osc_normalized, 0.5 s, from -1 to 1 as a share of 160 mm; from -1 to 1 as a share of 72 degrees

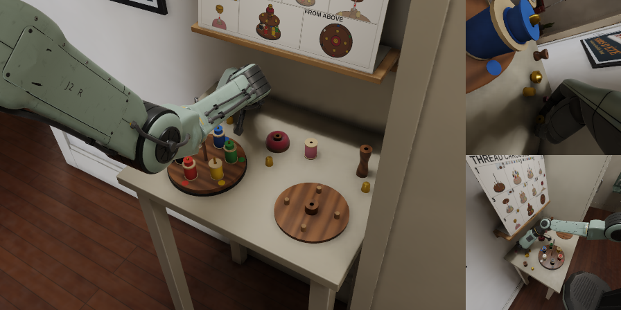R 697 286 18, 64 8 -76, -12 99 0, 8, tips 20 36 149, 21 75 150, 8 52 89, -14 48 80. Camera 41 -454 800, 44 56 -70, 73 -67 -8

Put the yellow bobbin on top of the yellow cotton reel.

[0.000, 0.000, 0.000, 0.000, 0.000, 0.000, 1.00, 0.006, 0.055, -0.017, 0.009, -0.066, -0.021, 0.000, 0.000, -0.025, 0.000, 0.000, -0.026]
